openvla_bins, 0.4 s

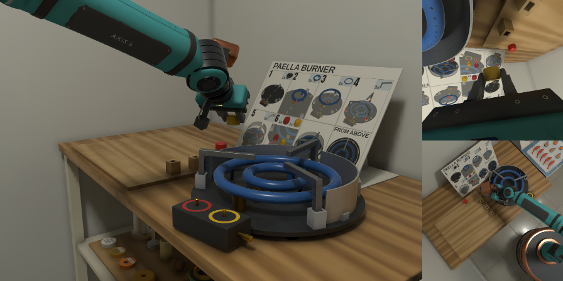R 55 -58 972, 30 39 87, -93 -9 36, 33. Camera 327, 0 -97 -25

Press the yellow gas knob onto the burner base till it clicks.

120 147 55 127 143 132 0
